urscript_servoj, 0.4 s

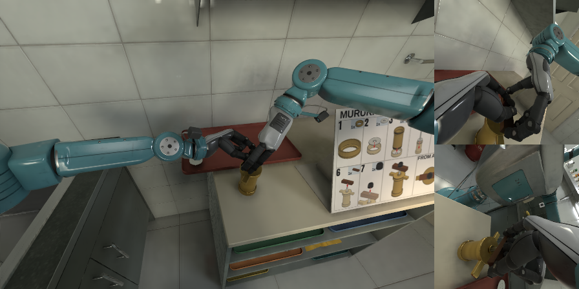R joints 112 52 -95 97 136 -77 -106, 470 -172 151, 24 28 -93, -76 65 0, 80, tips 16 0 126, 25 91 128, 5 98 125. L joints 98 19 -100 94 128 -7 34, 473 -164 163, -47 -82 -34, -87 50 0, 7, tips 15 -31 124, 15 -63 125, 6 -44 67. Torso joints 232. Base. Head -10 40. Camera 183 -15 456, 75 -13 -64, -17 -98 0
servoj([1.9469, 0.9063, -1.6653, 1.6965, 2.3777, -1.3454, -1.8460]) # right
rq_move(43) # right
set_thumb([0.016, 0.000, 0.126]) # right
set_index([0.025, 0.091, 0.128]) # right
set_middle([0.005, 0.098, 0.125]) # right
servoj([1.7098, 0.3245, -1.7456, 1.6464, 2.2380, -0.1164, 0.5981]) # left
rq_move(235) # left
set_thumb([0.015, -0.031, 0.124]) # left
set_index([0.015, -0.063, 0.125]) # left
set_middle([0.006, -0.044, 0.067]) # left
set_torso([0.232])
set_base([0.000, 0.000, 0.0000])
set_head([-0.1748, 0.6987])

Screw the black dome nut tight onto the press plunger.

servoj([1.9462, 0.9060, -1.6652, 1.7005, 2.3788, -1.3403, -1.8434]) # right
rq_move(82) # right
set_thumb([0.016, 0.030, 0.126]) # right
set_index([0.023, 0.086, 0.129]) # right
set_middle([0.006, 0.076, 0.123]) # right
servoj([1.5227, 0.2741, -1.4756, 1.4657, 2.2653, -0.4771, 0.3673]) # left
rq_move(255) # left
set_thumb([0.019, -0.062, 0.110]) # left
set_index([0.022, -0.031, 0.110]) # left
set_middle([0.006, -0.044, 0.064]) # left
